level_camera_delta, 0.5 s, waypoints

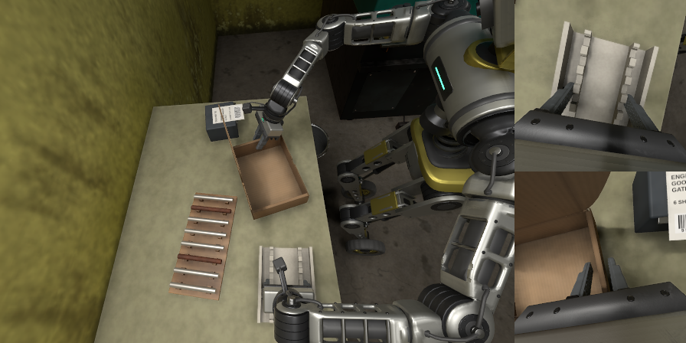R -45 668 477, -41 90 -13, -30 0 96, 29. L 28 700 31, 1 94 34, 100 0 -3, 90. Base. Camera 723, -6 88 47, 100 7 0

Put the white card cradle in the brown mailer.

R500500500500500500491 L500500500500500500496 B500500500
